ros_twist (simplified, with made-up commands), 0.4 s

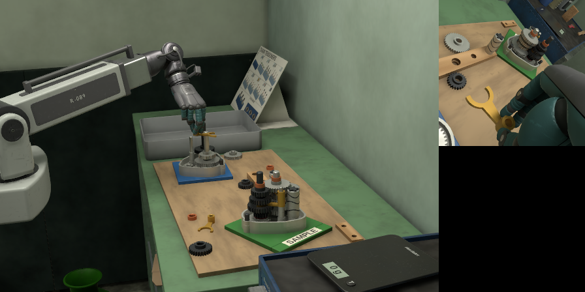R 571 162 187, -2 3 -100, 37 -93 -3, 9, tips 15 35 121, 23 60 122, 6 58 122, -8 29 64, -17 31 56. Base. Camera 305 -1556 695, 18 93 -31, 98 -20 -4

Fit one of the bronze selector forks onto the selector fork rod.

twist: {linear: {x: -0.005, y: 0.127, z: 0.028}, angular: {x: -0.01, y: 0.00, z: 0.73}}
gripper: {position: 0.000}
thumb: {thumb_x: 0.000, thumb_y: 0.000, thumb_z: 0.000}
index: {index_x: 0.000, index_y: 0.000, index_z: 0.000}
middle: {middle_x: 0.000, middle_y: 0.000, middle_z: 0.000}
ring: {ring_x: 0.000, ring_y: 0.000, ring_z: 0.000}
little: {little_x: 0.000, little_y: 0.000, little_z: 0.000}
cmd_vel: {linear: {x: 0.000, y: 0.000}, angular: {z: 0.000}}
